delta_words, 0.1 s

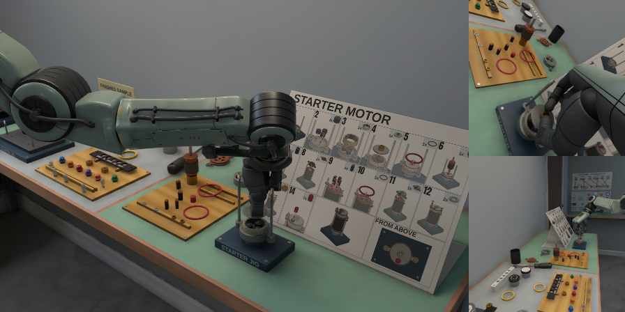R 38 489 803, 0 100 0, 3 0 100, 3, tips 22 40 129, 25 69 131, 8 54 76, -13 51 67. Base. Camera 580, 0 42 91, 100 1 0

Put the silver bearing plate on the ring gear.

R down 7 tipaway 0 close 3t501505498i501495498m500500500r500500500 B500500500
